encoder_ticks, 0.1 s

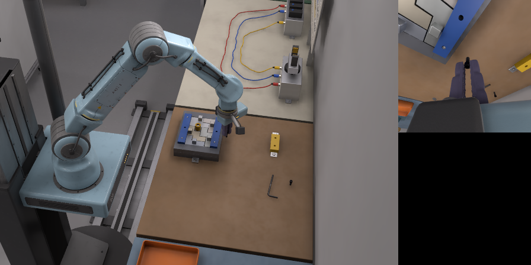R joints -23 35 1 102 -15 49 -125, 528 209 947, 0 -1 -100, 68 74 0, 8. Torso joints 530. Base. Camera 611 -1035 2163, -10 71 -70, 99 16 2
1783,2448,2063,3212,1881,2611,629,8,530,0,0,2048

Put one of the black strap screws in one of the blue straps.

1764,2439,2097,3243,1864,2587,535,0,530,0,0,2048
